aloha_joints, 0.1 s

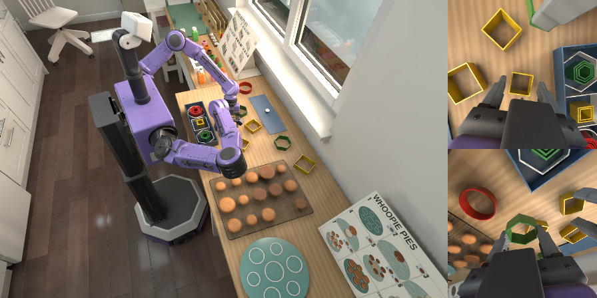R joints 126 55 62 138 -56 -99 -37, 373 -185 950, 19 -13 -97, 56 83 0, 59. L joints 131 -3 40 92 3 -52 -65, 445 -68 904, -15 -32 -94, -90 43 0, 66. Torso joints 703. Base. Camera -15 -883 1928, 28 53 -80, 89 -46 0
[2.279, -0.044, 0.700, 1.607, 0.056, -0.899, -1.132, 0.70, 2.202, 0.965, 1.087, 2.414, -0.984, -1.735, -0.647, 0.63, 0.703, 0.000, 0.000, 0.000]

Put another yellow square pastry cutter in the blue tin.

[2.280, -0.044, 0.700, 1.608, 0.055, -0.898, -1.133, 0.70, 2.205, 0.703, 1.165, 2.425, -0.911, -1.648, -0.397, 0.49, 0.702, 0.000, 0.000, 0.000]
